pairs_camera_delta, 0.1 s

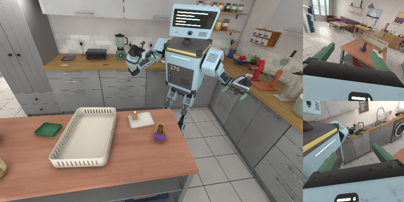R 56 -335 1068, 94 30 -14, -29 55 -78, 110. L 547 -48 934, -76 42 -50, -65 -47 60, 110. Base. Camera 744, 6 -82 -57

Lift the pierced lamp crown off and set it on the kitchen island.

R: position x=-1 y=+0 z=+0 rotation rx=+0.0 ry=+0.1 rz=+0.0 | L: position x=-1 y=+0 z=+0 rotation rx=-0.1 ry=+0.0 rz=+0.0 | base forward=+14 left=-34 turn_left=+5.4
